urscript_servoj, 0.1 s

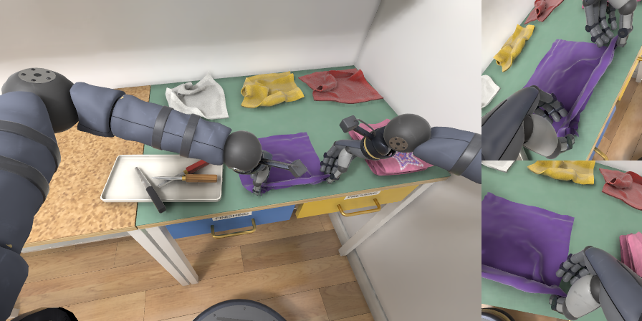R joints 73 59 -88 108 -107 55 -123, 504 -197 827, -30 31 -90, 95 6 -30, 30, tips 15 24 124, 21 69 125, 4 69 126, -12 70 122, -28 72 109. L joints 88 21 -108 112 51 -67 89, 457 -16 822, -15 -1 -99, -95 26 14, 30, tips 15 -24 125, 21 -70 125, 4 -69 126, -12 -70 122, -28 -72 110. Torso joints 639. Base. Head 5 52. Camera 125 6 1344, 61 5 -79, 9 -100 0
servoj([1.2712, 1.0291, -1.5381, 1.8764, -1.8699, 0.9572, -2.1507]) # right
rq_move(174) # right
set_thumb([0.015, 0.024, 0.124]) # right
set_index([0.021, 0.069, 0.125]) # right
set_middle([0.004, 0.069, 0.126]) # right
set_ring([-0.012, 0.070, 0.122]) # right
set_little([-0.028, 0.072, 0.109]) # right
servoj([1.5346, 0.3634, -1.8889, 1.9518, 0.8857, -1.1680, 1.5551]) # left
rq_move(174) # left
set_thumb([0.015, -0.024, 0.125]) # left
set_index([0.021, -0.070, 0.125]) # left
set_middle([0.004, -0.069, 0.126]) # left
set_ring([-0.012, -0.070, 0.122]) # left
set_little([-0.028, -0.072, 0.110]) # left
set_torso([0.639])
set_base([0.000, 0.000, 0.0000])
set_head([0.0863, 0.9064])

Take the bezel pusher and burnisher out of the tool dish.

servoj([1.2671, 1.0510, -1.5405, 1.9069, -1.8934, 0.9552, -2.1363]) # right
set_index([0.022, 0.070, 0.126]) # right
servoj([1.5326, 0.3602, -1.8866, 1.9704, 0.8797, -1.1830, 1.5718]) # left
set_thumb([0.015, -0.023, 0.125]) # left
set_middle([0.004, -0.069, 0.125]) # left
set_base([0.000, 0.000, -0.0004])
